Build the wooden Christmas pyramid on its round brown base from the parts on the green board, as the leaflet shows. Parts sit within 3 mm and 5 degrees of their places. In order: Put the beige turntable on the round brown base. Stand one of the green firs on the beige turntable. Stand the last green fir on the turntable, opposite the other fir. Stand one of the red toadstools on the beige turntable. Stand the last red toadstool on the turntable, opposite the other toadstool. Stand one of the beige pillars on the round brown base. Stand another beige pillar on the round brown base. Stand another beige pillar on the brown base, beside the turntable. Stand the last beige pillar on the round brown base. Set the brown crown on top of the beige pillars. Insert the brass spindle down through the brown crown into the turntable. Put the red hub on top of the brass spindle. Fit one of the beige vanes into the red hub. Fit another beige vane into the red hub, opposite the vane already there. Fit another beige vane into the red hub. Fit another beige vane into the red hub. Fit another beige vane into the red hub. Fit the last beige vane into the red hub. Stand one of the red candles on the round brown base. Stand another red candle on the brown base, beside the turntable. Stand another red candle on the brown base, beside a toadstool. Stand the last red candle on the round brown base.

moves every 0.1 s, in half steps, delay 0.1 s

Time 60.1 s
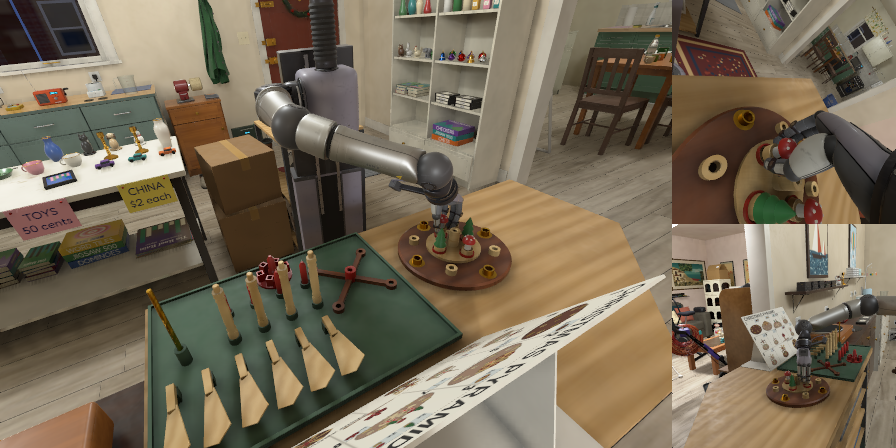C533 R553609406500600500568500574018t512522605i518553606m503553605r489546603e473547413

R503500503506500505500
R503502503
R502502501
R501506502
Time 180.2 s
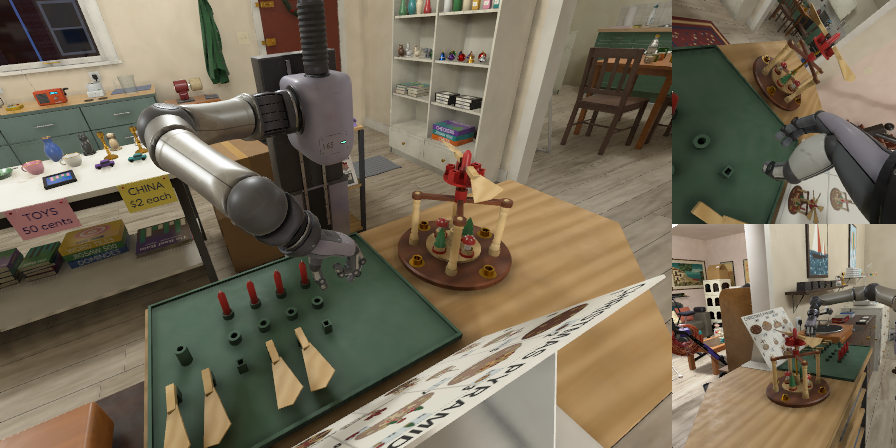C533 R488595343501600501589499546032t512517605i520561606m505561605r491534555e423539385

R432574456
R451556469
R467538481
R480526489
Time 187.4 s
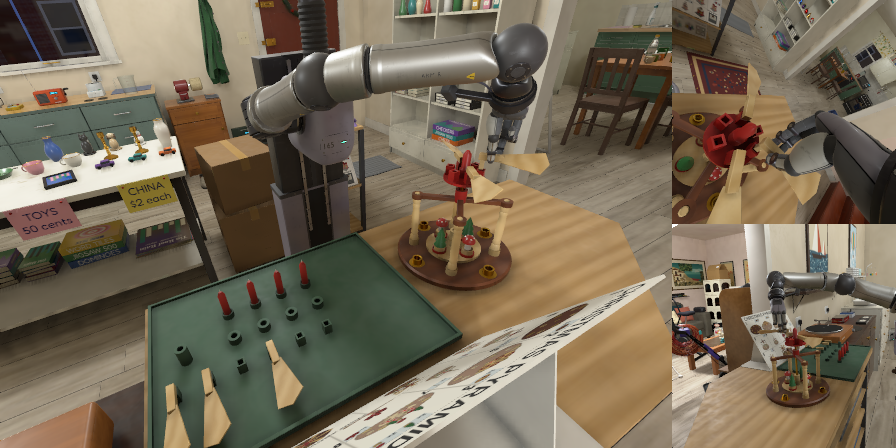C533 R568561391497600500555501583008t513528605i520548606m505549605r491535549e490525396

R501506502
hold
R499500502
hold
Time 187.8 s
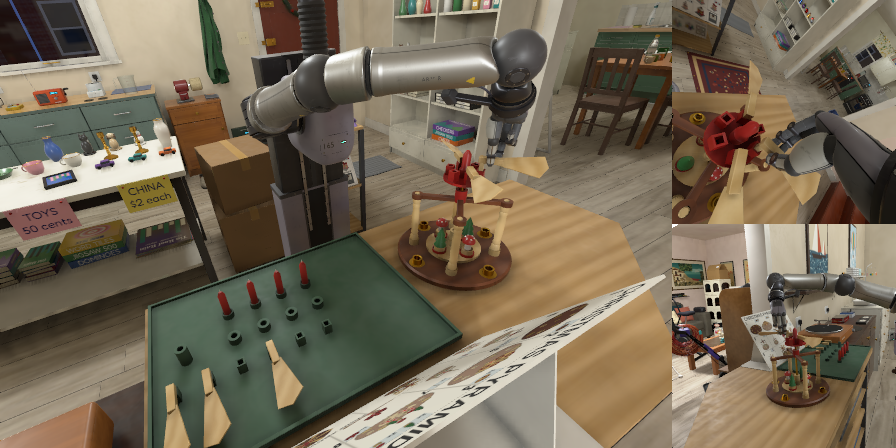C533 R568562391497600500555502583008t513528605i520548606m505549605r491535549e490525395

hold
hold
R501504502
R501512502500502500500
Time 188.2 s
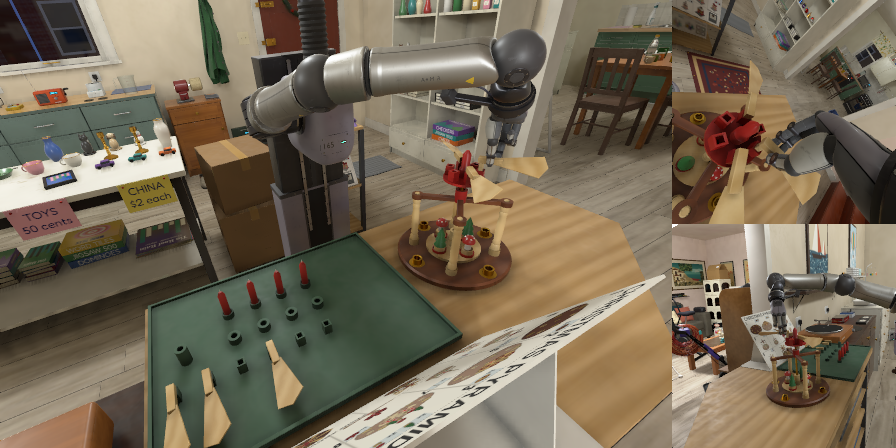C533 R568562391497600500555502583008t513528605i520548606m505549605r491535549e490525395

R498518501
R498518501
R498516501
R499512502500502500500t501508498i499494498m500498499
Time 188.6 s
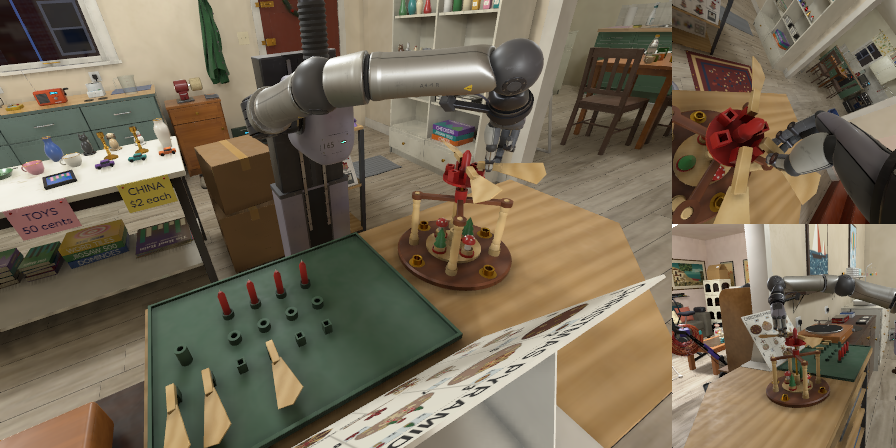C533 R568565391497600500556501583008t513528605i520548606m505549605r491535549e489526394

hold
hold
hold
hold
Rt501506498i499496498
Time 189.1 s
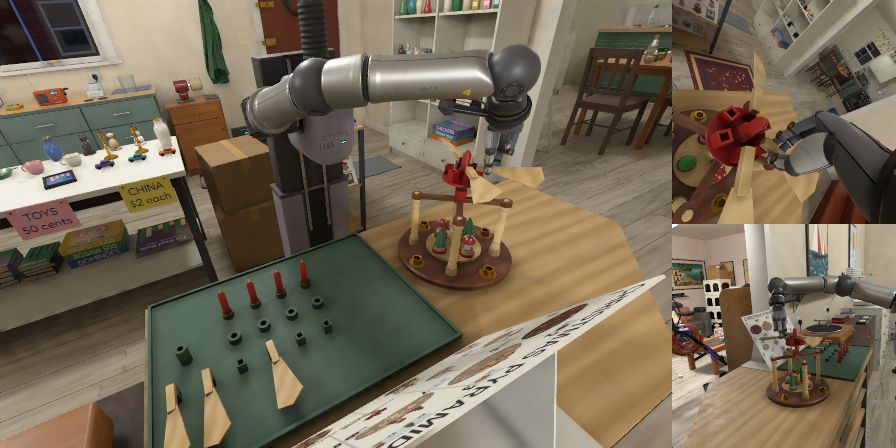C533 R568566391497600500557501582008t513528605i521548606m505549605r491535549e488526394

Rt500502500i500499500m500499500
Rt500499500i500501500m500501500
Rt500498500i500502500m500502500
Rt500497500i500503500m500504500
Rt500496500i500505500m500505500
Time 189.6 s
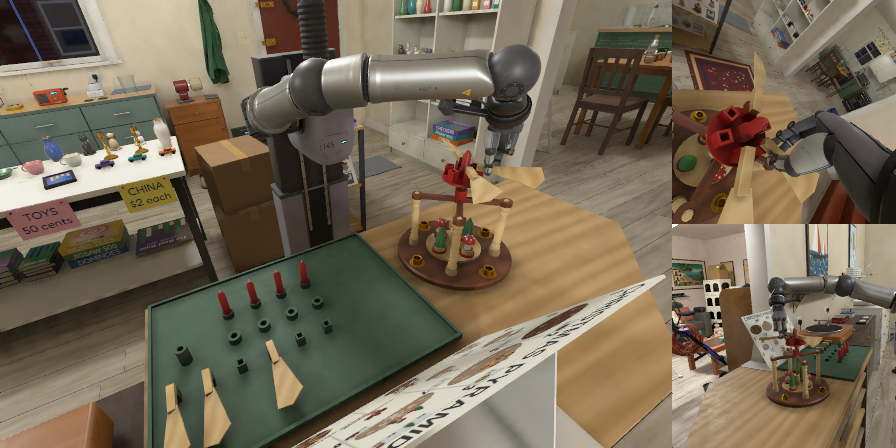C533 R568566391497600500557501582012t512526605i521549606m505551605r491535549e488526394

Rt500490500i499513500m500511500r500499503
Rt500493500i499511500m500508500r500499504
Rt500495499i499507499m500506500r500499505
hold
